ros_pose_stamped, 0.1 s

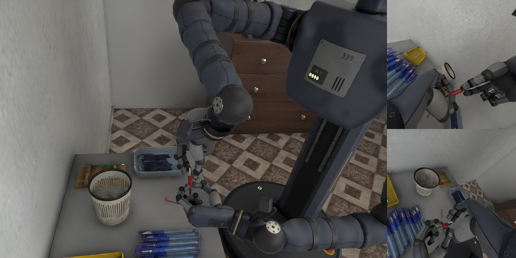R 515 -46 799, 3 20 -98, 7 -98 -20, 17, tips 15 31 124, 24 63 125, 7 63 125, -10 42 64, -22 40 58. L 518 -48 755, -12 -99 7, -99 13 8, 0, tips 18 -35 106, 19 -55 108, 6 -44 64, -10 -42 58, -21 -41 52. Camera 827 316 1263, -52 -63 -58, -81 58 10
right_pose: {position: {x: 0.5154, y: -0.0459, z: 0.7991}, orientation: {x: -0.994, y: -0.035, z: -0.019, w: 0.101}}
right_gripper: {position: 0.0175}
right_thumb: {thumb_x: 0.0155, thumb_y: 0.0307, thumb_z: 0.1244}
right_index: {index_x: 0.0239, index_y: 0.0631, index_z: 0.1251}
right_middle: {middle_x: 0.0066, middle_y: 0.0633, middle_z: 0.1252}
right_ring: {ring_x: -0.0097, ring_y: 0.0418, ring_z: 0.0640}
right_little: {little_x: -0.0219, little_y: 0.0399, little_z: 0.0581}
left_pose: {position: {x: 0.5179, y: -0.0475, z: 0.7554}, orientation: {x: 0.471, y: -0.491, z: 0.464, w: 0.567}}
left_gripper: {position: 0.0000}
left_thumb: {thumb_x: 0.0177, thumb_y: -0.0346, thumb_z: 0.1063}
left_index: {index_x: 0.0190, index_y: -0.0548, index_z: 0.1082}
left_middle: {middle_x: 0.0064, middle_y: -0.0442, middle_z: 0.0644}
left_ring: {ring_x: -0.0100, ring_y: -0.0420, ring_z: 0.0576}
left_little: {little_x: -0.0213, little_y: -0.0408, little_z: 0.0522}

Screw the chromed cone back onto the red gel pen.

right_pose: {position: {x: 0.5148, y: -0.0468, z: 0.8000}, orientation: {x: -0.971, y: -0.215, z: -0.037, w: 0.098}}
right_thumb: {thumb_x: 0.0154, thumb_y: 0.0307, thumb_z: 0.1244}
right_index: {index_x: 0.0241, index_y: 0.0629, index_z: 0.1251}
right_middle: {middle_x: 0.0066, middle_y: 0.0630, middle_z: 0.1252}
right_ring: {ring_x: -0.0097, ring_y: 0.0407, ring_z: 0.0655}
right_little: {little_x: -0.0209, little_y: 0.0399, little_z: 0.0591}
left_pose: {position: {x: 0.5177, y: -0.0475, z: 0.7555}, orientation: {x: 0.471, y: -0.491, z: 0.464, w: 0.567}}
left_gripper: {position: 0.0004}
left_thumb: {thumb_x: 0.0186, thumb_y: -0.0387, thumb_z: 0.1052}
left_index: {index_x: 0.0197, index_y: -0.0509, index_z: 0.1061}
left_middle: {middle_x: 0.0064, middle_y: -0.0441, middle_z: 0.0647}
left_ring: {ring_x: -0.0101, ring_y: -0.0421, ring_z: 0.0575}
left_little: {little_x: -0.0217, little_y: -0.0409, little_z: 0.0524}
